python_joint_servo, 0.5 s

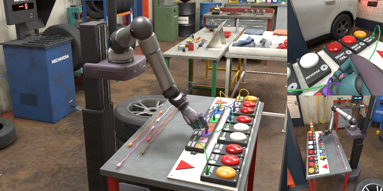R joints 47 71 28 111 1 -46 18, 557 -133 77, 50 36 -79, 57 -82 -1, 0, tips 15 37 124, 17 54 125, 7 44 66, -9 40 59, -21 39 53. Torso joints 878. Base. Camera 877 -1640 764, -37 87 -33, 92 38 -2
arm.servo_j([0.827, 1.245, 0.484, 1.944, 0.017, -0.809, 0.318])
arm.gripper.move(0.000)
arm.move_thumb(0.015, 0.037, 0.124)
arm.move_index(0.017, 0.054, 0.125)
arm.move_middle(0.007, 0.044, 0.066)
arm.move_ring(-0.009, 0.040, 0.059)
arm.move_little(-0.021, 0.039, 0.053)
torso.move(0.878)
base.move(0.000, 0.000, 0.000)

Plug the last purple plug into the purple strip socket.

arm.servo_j([0.815, 1.265, 0.476, 1.943, 0.013, -0.848, 0.311])
arm.move_thumb(0.016, 0.048, 0.121)
arm.move_index(0.018, 0.042, 0.120)
arm.move_middle(0.007, 0.045, 0.063)
arm.move_ring(-0.010, 0.042, 0.056)
arm.move_little(-0.021, 0.040, 0.052)
